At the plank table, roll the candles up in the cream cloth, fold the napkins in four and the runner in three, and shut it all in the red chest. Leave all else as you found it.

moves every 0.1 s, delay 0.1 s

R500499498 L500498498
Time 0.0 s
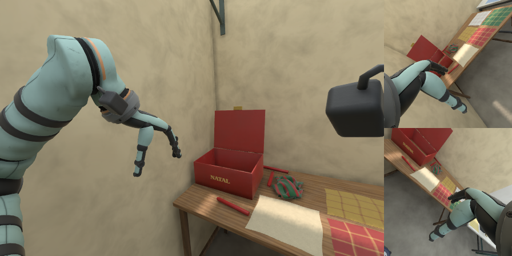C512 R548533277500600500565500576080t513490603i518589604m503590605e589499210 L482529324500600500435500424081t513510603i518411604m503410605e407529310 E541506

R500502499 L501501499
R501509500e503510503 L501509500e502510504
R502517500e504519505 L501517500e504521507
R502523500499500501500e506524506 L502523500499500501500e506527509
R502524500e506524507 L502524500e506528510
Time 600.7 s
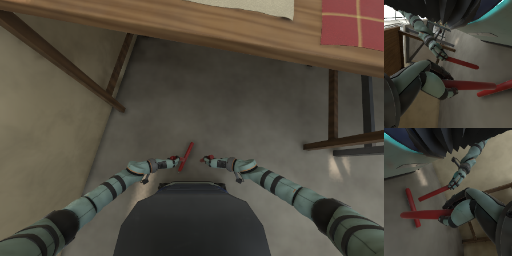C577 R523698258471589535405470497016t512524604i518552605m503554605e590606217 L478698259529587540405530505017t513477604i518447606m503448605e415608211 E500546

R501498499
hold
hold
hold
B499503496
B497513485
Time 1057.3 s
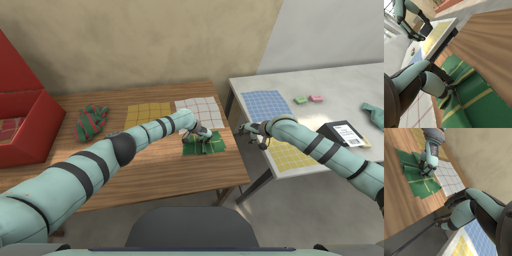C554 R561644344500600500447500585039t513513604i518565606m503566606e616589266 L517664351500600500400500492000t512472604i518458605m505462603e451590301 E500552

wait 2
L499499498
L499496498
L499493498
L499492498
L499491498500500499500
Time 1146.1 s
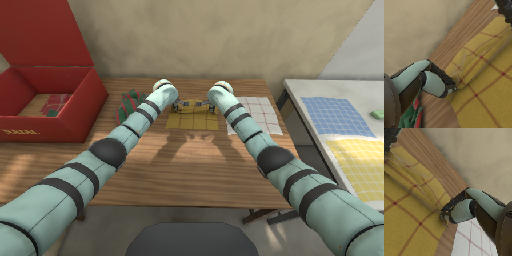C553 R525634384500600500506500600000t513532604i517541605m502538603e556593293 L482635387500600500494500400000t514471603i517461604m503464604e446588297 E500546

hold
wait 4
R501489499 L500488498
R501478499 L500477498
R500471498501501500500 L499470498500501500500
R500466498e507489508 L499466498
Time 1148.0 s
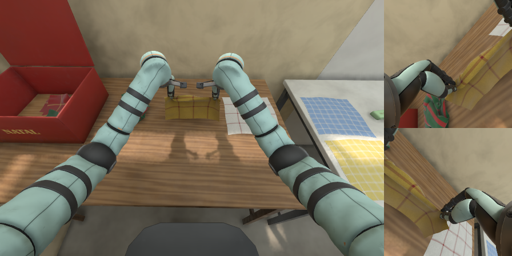C553 R524603368500600501506499600000t513532604i517541605m502538603e563595291 L480603370500600501494501400000t514470603i518461604m503464604e438595293 E500546

R498499465499499500500e510512489 L498499464499499500500t502475489e489514488
R498500465e505514487 L498500464e493515486
R499500465499499500500t503528487 L498500464499499501500e500517483
R498500465e501515485 L498501464499499501500e497515485
R498501464m502494497e504512487 L499501463499499500500t502474489e493512486
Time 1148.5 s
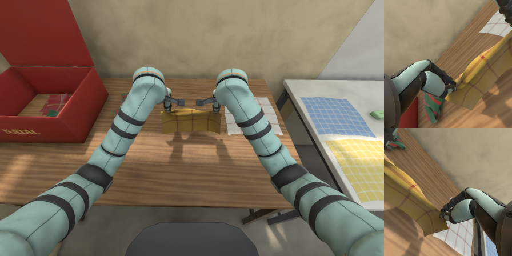C553 R523603349500600501504499600000t513532605i518541605m503538603e566604283 L479603350500600501496501400000t514470604i518461605m503464604e434604284 E500546

R498502465499499499500t503528486e506510488 L499501464e497513485
R498502465i497481490e505510487 L498501464e496511485
R498501466499499500500e499512485 L498502465499499501500e497511485
R498500473e499509488 L499501472t502475488e502510487
R499500481t503529486e502504495 L499501480e501506492
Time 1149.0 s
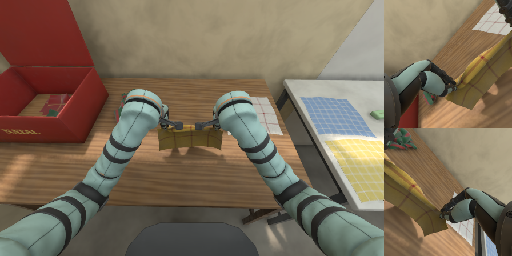C553 R522604331500600502502498600000t513532605i518541605m503537604e568609276 L478604332500600501497501400000t514469604i518460605m503464605e433610276 E500546

R500501490e503501498 L500501489e499502497
hold
Rm502493496
hold
hold
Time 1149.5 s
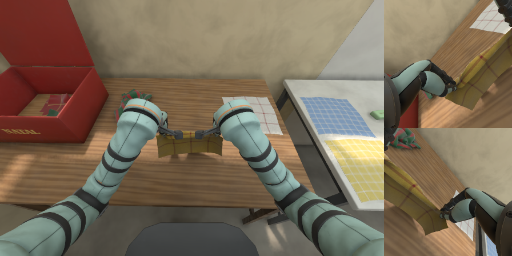C553 R522604327500600501502499600000t513533605i519542605m503538604e568610275 L478604328500600500498500400000t514469604i518460605m503464605e432611274 E500546

hold
L500498499
hold
R500498499
hold
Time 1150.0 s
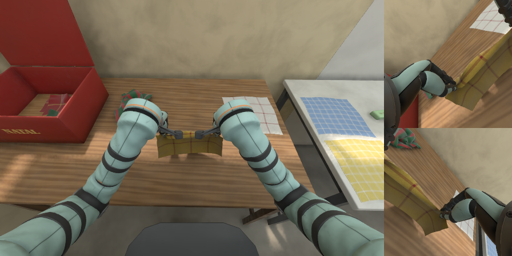C553 R522604327500600500502500600000t513533605i519542605m503538604e568610275 L478604328500600500498500400000t514469604i518460605m503464605e432611275 E500546

hold
hold
R500503499 L500503499
R500508499 L500508500499499500500
R501510503499499500500 L499510503
R501510507498499500500 L499510507499500500500
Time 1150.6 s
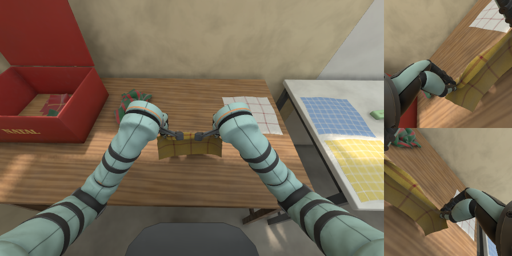C553 R522608328500600500502500600000t513533605i519542605m503538604e572609276 L478608329500600499498499400000t514469604i518461605m503464605e430611274 E500546

R500509509498500500500 L500509510498500499500
R500508511498500501500 L500508511498500499500
R501507512498500501500 L499507512498500500500
R501506513498500500500 L500506513498500500500
R501505513497500500500 L500505513498500500500
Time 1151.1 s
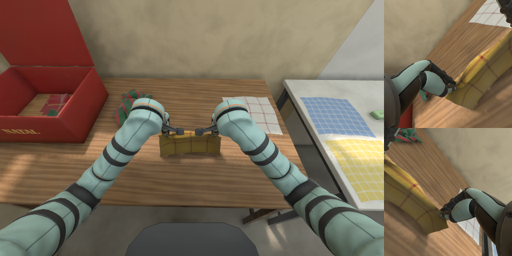C553 R522613335500600495502505600000t513533605i519542605m503538604e575606278 L478613336500600495498495400000t514469604i518460605m503464605e427608277 E500546

R501505513497500500500 L500505513497500500500
R500506513498500500500 L500506513497500500500
R500505514498500500500 L500505514497500500500
R501505514497500500500 L500505514497500500500
R501505513497500500500 L500505513497500500500
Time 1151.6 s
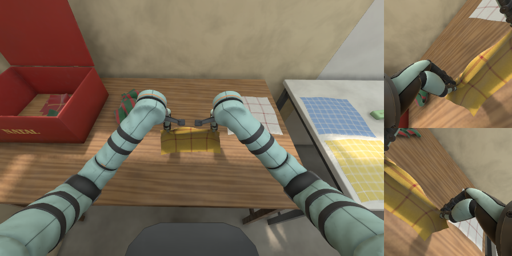C553 R522617343500599489502511599000t513533605i519542605m503538604e574603282 L478617343500599488498488401000t514469604i518460605m503464605e428605282 E500546

R500506513497499500500 L500505513498500500500
R500506513497500501500 L500506513498500500500
R501506512497500501500 L499507512497500500500
R501507512496500500500 L500507512496500500500
R500508512496500500500 L500507512496500500500
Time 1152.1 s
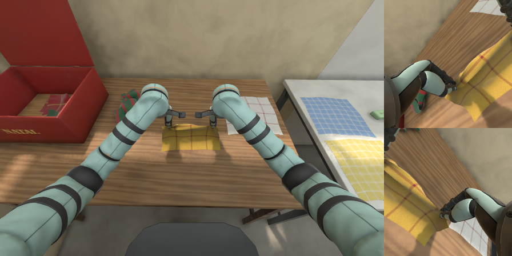C553 R522621350500598482502518598000t513533605i519542606m503538604e572599286 L478621351500598482499482402000t514469604i518460605m503464605e430601286 E500546

R500509511496500500500 L500508511496500500500
R500508511496500500500 L500509511496500500500
R500508511496500500500 L500509511496500500500
R501509511496500500500 L500509511496500500500
R501510510496500500500 L500509510496500500500
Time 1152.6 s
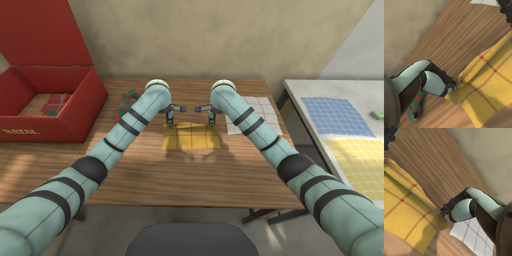C553 R522627357500596473502527596000t513533605i519542606m503538604e569596290 L478627358500596473499473404000t514469604i518460605m503464605e433597290 E500546

R500509510497500500500 L500509510497500500500
R500510509497500500500 L500510510497500500500
R500510509497500500500 L500510509497500500500
R501510510498500500500 L500510509498500500500
R501510510498499500500 L500510510498500500500
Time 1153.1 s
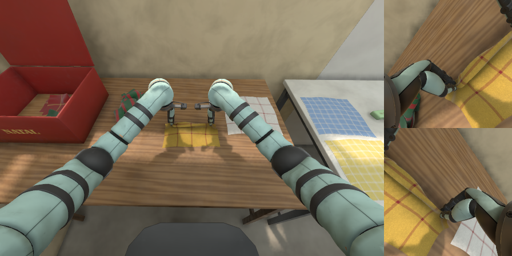C553 R522634363499594467502533594000t513533605i519542606m503538604e565592294 L478634363499594467499467406000t514469604i518460605m503464605e437593294 E500546

R500509509 L500509509498500500500
R500506507500500500500 L500507507
R500504504 L499504505
R500501501500500500500
hold
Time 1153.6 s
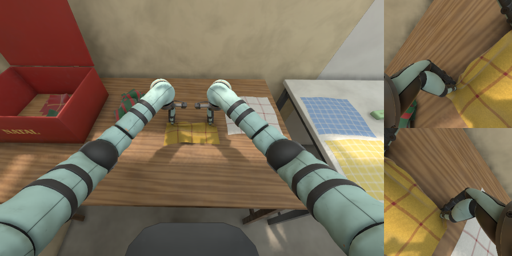C553 R522638366499594465501535594000t513533605i519542606m503538604e561589296 L478638367500594465499465406000t514469604i518460605m503464605e440589296 E500546

R501498499
hold
R501497498 L500497498
R501491494502500500500 L500491494502500500500
R501483489505500500500 L499483489505500500500
R500476485507500500500 L499476485506501500500
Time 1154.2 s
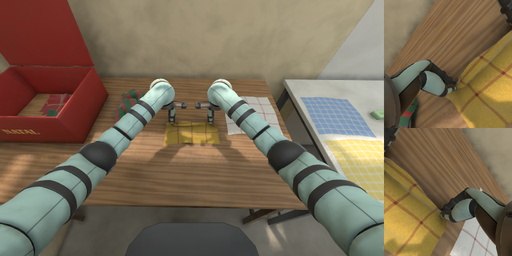C553 R522634364499595469502531595000t513533605i519542606m503538604e564591294 L478634365500595469499469405000t514469604i518460605m503464605e437592294 E500546

R500472482507500500500 L499472482507501500500e484509492
R501471480507501500500e515507493 L499472480507500500500
R500472480507500500500 L499472480507500500500
R500473479506500500500 L499473480506500500500
R500474478506500500500 L499474478506500500500
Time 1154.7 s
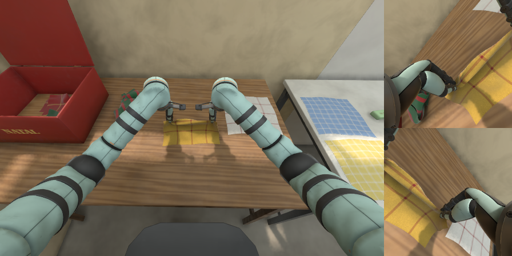C553 R522619355499599483502517599000t513533605i519542606m503538604e572596289 L478620356500599483498483402000t514469604i518461605m503464605e430598289 E500546

R500475477506500499500 L499475477506500500500
R500476476505500499500 L499476476506500501500
R500478474505500500500 L499478474505500501500
R500482472505500500500 L499482472505500500500
R500487469504500499500 L499487470504500500500
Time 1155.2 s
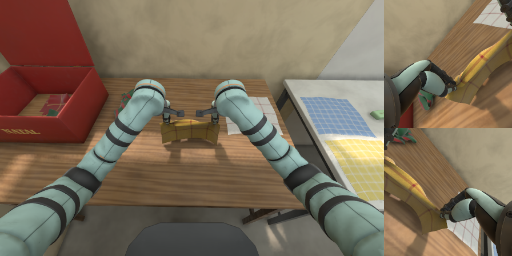C553 R522608342499600495502505600000t513533605i519542606m503538604e574601284 L478608343500600495498495400000t514469604i518461605m503464605e428603283 E500546

R500493467502500499500 L499492468
R500497467501500499500 L499497467501500501500
R499499467501500500500 L499500467501500501500e501513483
R499500467501500500500 L499500467501500500500e503513481
R500500468501500499500 L499500469501500501500e507514479
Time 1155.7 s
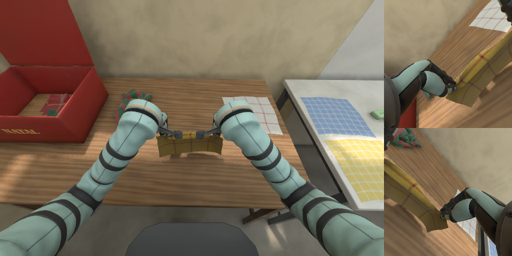C553 R522607324499600499502501600000t513533605i519541605m503538604e572610274 L477607325501600499498499400000t514469604i518461605m503464605e429611273 E500546

R500500475 L500500475501500501500
R500500483 L500500482
R500500491500500500500 L500500491
R500499497
hold
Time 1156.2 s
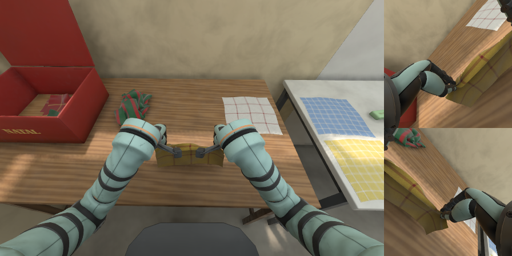C552 R522607317499600500502500600000t513533605i519541605m503538604e568615268 L477607318500600500498500400000t514469604i518461605m503464605e431615267 E500546

hold
hold
L499498498
hold
hold
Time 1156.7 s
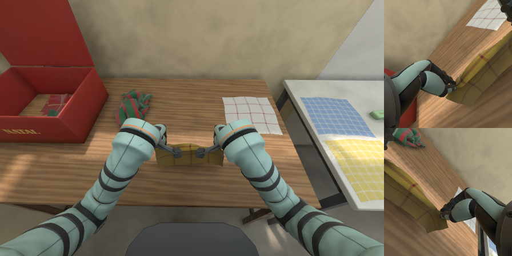C552 R522607317499600500502500600000t513533605i519541605m503538604e568615268 L477607318500600500498500400000t514469604i518461605m503464605e432615267 E500546

hold
hold
hold
hold
hold
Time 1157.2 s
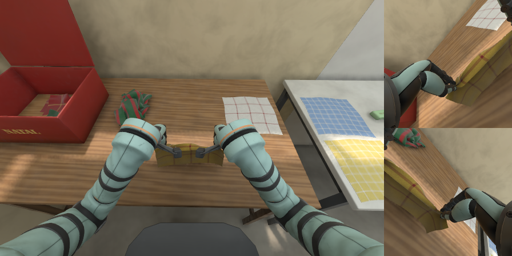C552 R522607317499600500502500600000t513533605i519541605m503538604e568615268 L477607318500600500498500400000t514469604i518461605m503464605e432615267 E500546

R500503502 L500503503
R501507507500500499500e523488514 L500507507
R501508512499499499500e523486516 L499508512499500500500
R501508515e518487514 L499508515498500500500
R501506517498500500500e512489512 L500507516498500500500
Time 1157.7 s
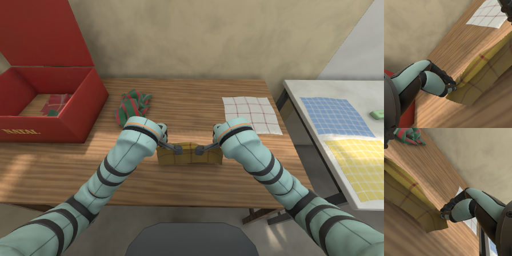C552 R522611322501600499502501600000t513533605i519541605m503538604e576610273 L477611322500600498498498400000t514469604i518461605m503464605e426612271 E500546

R501505517497500500500 L500505517498501500500
R501504517497500501500 L499504518498501500500
R501503518498500501500 L499503519497500500500
R501503519498500500500 L500504518497500500500
R501504519497500500500 L500504518497500500500
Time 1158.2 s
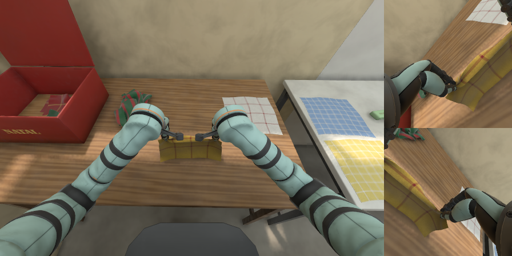C552 R522615332501600493502507600000t513533605i519541605m503538604e578605279 L478615332500600493498493400000t514469604i518461605m503464605e424608277 E500546

R501505518496500500500 L499504518497500500500
R501504517497500500500 L499505518497500500500
R500504517497500501500 L499505518497500500500
R501505518497500501500 L500505517497500500500
R501506518496500500500 L500505518496500500500
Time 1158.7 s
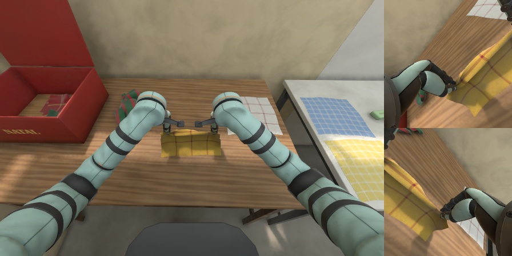C552 R522619342500599486502514599000t513533605i519541605m503538604e576601283 L478618342500599486498486401000t514469604i518461605m503464605e426604282 E500546

R501505518496500500500 L500506518496500500500
R501506517497500500500 L499506517496500500500
R501507517497500500500 L499507516496500500500
R501508516496500501500 L500508516496500500500
R501508516496500501500 L500508516496500500500
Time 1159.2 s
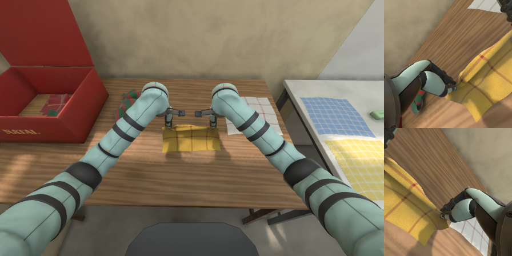C553 R522623351500597477502523597000t513533605i519541605m503539604e573597288 L478623352500597477498477403000t514469604i518461605m503464605e429599288 E500546

R501509516496499500500 L499509515497500500500
R501510515497500500500 L499510515497500500500
R501510515497500500500 L499511514496500500500
R501511514497500500500 L499511514497500500500
R501512513497500500500t504529486m502491495 L499512514498500501500
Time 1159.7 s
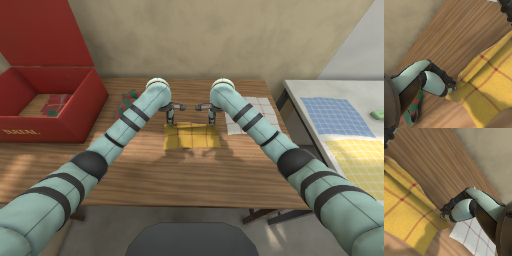C553 R522630359500595469502531595000t512533605i519541605m503539605e568593293 L478630360500595469498469405000t514469604i518461605m503463605e433594293 E500546

R501512513498500500500 L500513512498500501500
R501512513499500500500 L500512512498500500500
R501512511499500500500 L499511512498500500500
R501508509 L499509509
R501505507500500500500 L499505506
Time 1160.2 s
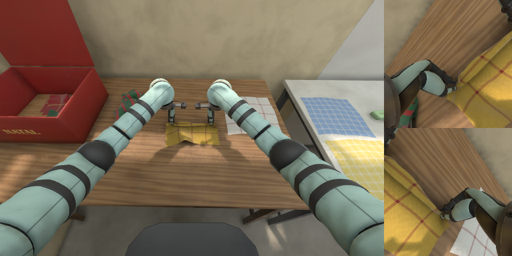C553 R523637366500594465502535594000t512533605i519541605m502539605e563588296 L478637367499594465498465406000t514469604i518461605m503463605e439589296 E500546

L499502502
R501499500
hold
L499498499
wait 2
R501490500503500500500 L499490500503500500500
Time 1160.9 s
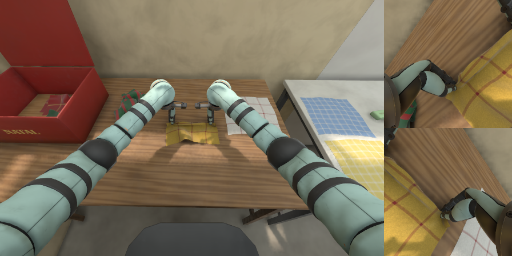C553 R523638367500594465502535594000t512533605i519541605m502539605e562588297 L478638368499594466498466406000t514469604i518461605m503463605e440589297 E500546

R501481501507500501500 L499482501506500500500
R501475502509500501500 L499476501508500500500
R501472502510500500500 L500472502510500500500
R501470504510500500500i496481490 L499471504510500500500
R501471506510500500500 L499471505509500500500
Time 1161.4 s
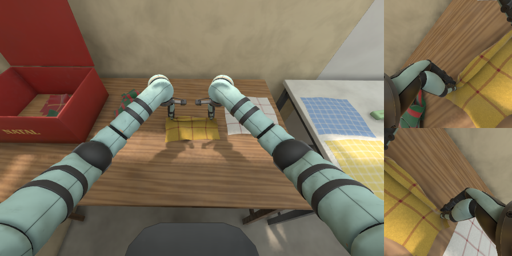C553 R522627369499598479502521598000t512533605i519541605m502539605e567589296 L478627370500598479498479402000t514469604i518461605m503464605e435590296 E500546

R501472508509500500500 L499471508509500500500
R501472510508500500500i496481490 L499472511508500500500
R501473512508500500500 L500473512507500500500e497487508
R501474514508500500500 L500475514507500500500
R501477518506500500500 L499478517507500500500
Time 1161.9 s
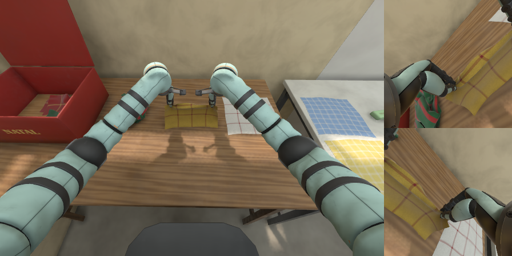C553 R523613375500600495502505600000t512533605i519541605m503539605e569585298 L478613376500600494498494400000t514469604i518461605m503464605e433585299 E500546

R501481520505500500500 L499482520505500500500
R501488517 L499489517
R501495513 L499494513
R501497507 L499497507
R501497501 L499499500501500500500
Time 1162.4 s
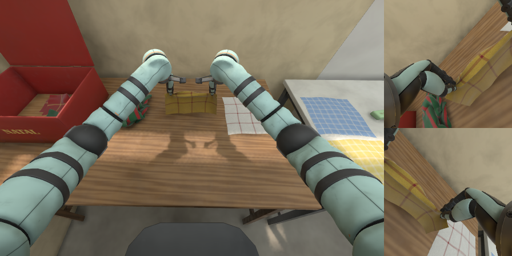C553 R523607384500600500502500600000t512533605i519541605m503539605e565579301 L478607385500600499498499400000t514469604i518461605m503464605e436579302 E500546

R501501495 L499502495
R501506491e506505497 L499505491
R501508487501500500500 L499508487501500500500
R501508484502500500500 L499509484502500500500
R501507482504500500500 L499508481503500501500
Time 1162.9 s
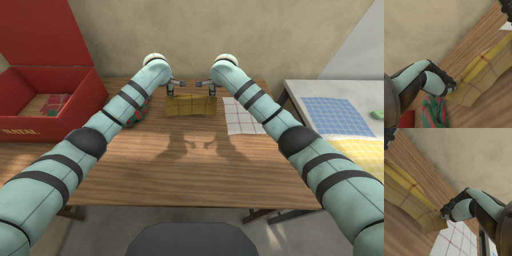C553 R523611380500600501502499600000t512533605i519541605m503539605e569583298 L478611381501600501498501400000t514469604i518461605m503464605e433585299 E500546

R500506480504500500500 L499506480504500500500
R501506480504500500500 L499506480504500500500
R501506481504500500500m502491495 L499507480504500500500
R500506481504500500500 L499507481504500500500
R500507481504500500500 L499507481504500500500
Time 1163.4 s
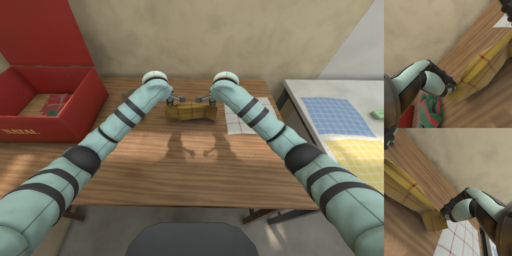C553 R523615371500600509502491600000t512533605i519541605m503539605e575593292 L478615371501600509498509400000t514469604i518461604m503464605e427594291 E500546

R501507481505500500500 L499507481504500500500
R501507481505500500500 L499508481504500501500
R500508481505500500500 L499509481505500501500
R500509482505500499500 L499509482505500500500e489510486
R501510482504500499500t504530485e509508488 L499510482505500500500
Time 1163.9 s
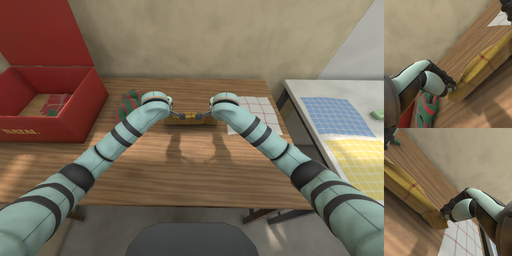C553 R522620361500598519502481598000t512533605i519541605m503539605e579600283 L478620362500598518498518402000t514469604i518461604m503464605e422601283 E500546

R501511483504500500500 L499511483504500500500
R500511484505500500500 L499511484504500500500
R500512484505500500500 L499512484505500500500
R500513484505499500500 L499513484505500500500
R501513485505500500500 L499513485505500501500
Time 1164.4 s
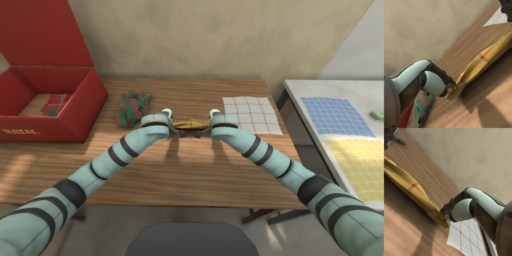C553 R522627352500596527502473596000t512533605i519541605m503539605e583606276 L478627353501596527498527404000t514469604i518461604m503464605e418607274 E500546

R501513486504500500500 L499514486504500501500
R501514486504500500500 L499515486503500500500
R500514486504500500500 L499514486503500500500
R500514487 L499513487503500500500
R501510490e504502495 L499511490e495502493
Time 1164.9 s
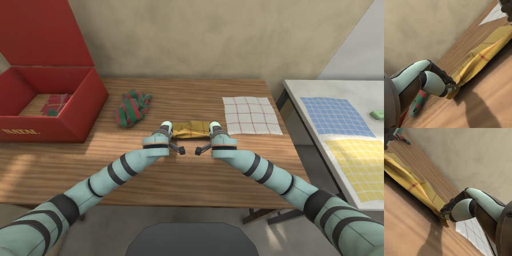C553 R522635345500594534502466594000t512533605i519540605m503539605e585610268 L478635346501594533498533406000t514469604i518461604m503464605e415611266 E500546

R501506493501500499500 L499507493
R500503496 L499503496
hold
R501499499
hold
Rt504529486 Lt502475489
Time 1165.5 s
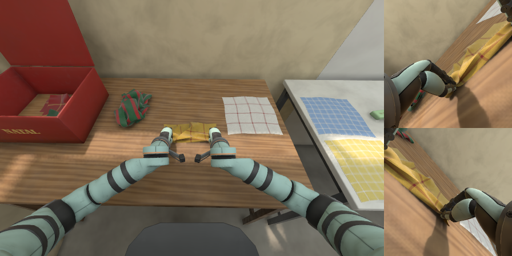C553 R522638343501594535502465594000t512533605i519540605m503539605e586610267 L478638344501594534498534406000t514469604i518461604m503464605e414612265 E500546

R501498499498500500500t503520491i498489495m501498498 L500498498498500501500t501483493i498509495m501501498
R501498498495500500500t501502498i499505500m500511501 L500498497495500501500t500498498i500493500m500488500
R500498497494499500500t501488499i500512500m500517500 L499498498494500500500t499510500i501482501m500481500
R500498496494499500500t500486499i502516500m500516500 L499498498495500500500t499512500i499483501m500480500
R500498497495500500500t500485500i502516499m500514500 L500498497495500500500t499513501i499484500m501486500
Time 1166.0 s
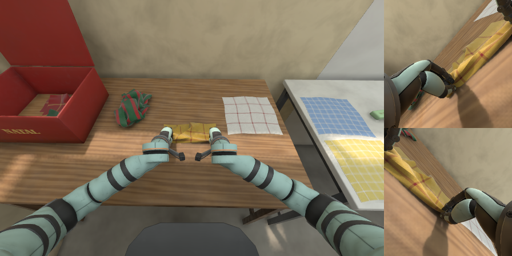C553 R522638341500596527501473596013t513526604i517550605m503553605e585610268 L478638342501596527498527404015t513475604i519448605m503447605e415612266 E500546

R500498497495500501500t500493500i500509500m500507500 L500498496495500500500t500506501i499493500m501494501
R500498496494500500500t500498500m500503500 L500498496495500500500
R500498496494500500500 L500499496494500501500
R500498496495500500500i500499500 L500498496494499501500t500499500
R499498496495500500500 L500498496495499500500
